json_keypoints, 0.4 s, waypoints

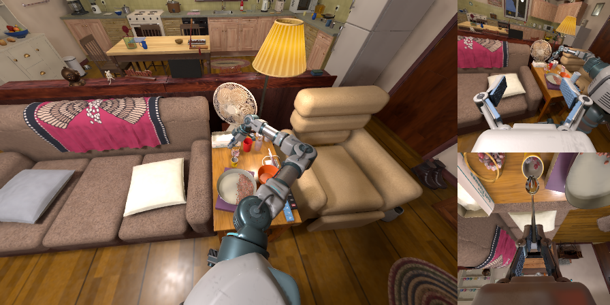R 248 -691 207, 47 21 -86, -39 92 1, 8. L 476 193 531, 6 -100 -7, -98 -7 17, 96. Base. Head -72 50. Camera 61 -76 913, 20 -61 -77, -95 -31 0
{"right": {"points": [190.8, -715.7, 309.7, 253.2, -703.5, 207.0, 242.3, -678.0, 207.1]}, "left": {"points": [469.0, 312.6, 539.8, 418.9, 189.1, 541.0, 533.1, 197.1, 521.8]}, "base": [0.0, 0.0, 0.000], "head": [-1.259, 0.874]}

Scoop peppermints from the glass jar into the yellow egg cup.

{"right": {"points": [216.5, -759.5, 339.4, 271.9, -751.2, 232.8, 265.8, -732.1, 233.0]}, "left": {"points": [469.7, 312.4, 539.7, 419.1, 189.1, 540.9, 533.3, 196.6, 521.9]}, "base": [0.0, 0.1, 0.001], "head": [-1.257, 0.874]}
